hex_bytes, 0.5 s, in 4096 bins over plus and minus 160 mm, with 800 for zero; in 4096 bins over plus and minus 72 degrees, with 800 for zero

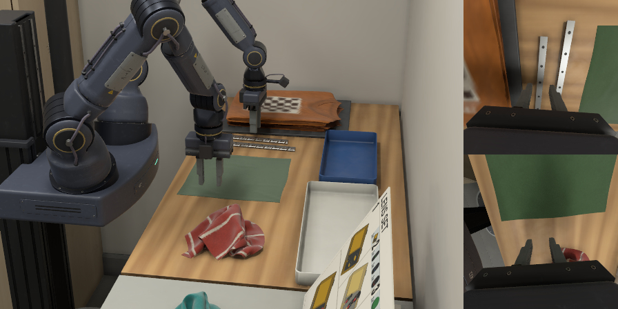R -65 821 1661, 0 100 0, 98 0 -19, 34. L 59 845 2069, 0 100 0, -26 0 -97, 34. Base. Camera 893, -1 41 91, 100 1 0

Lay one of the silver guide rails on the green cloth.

800800800800800800B057FF7F99847FD7FE7F9B51800800800
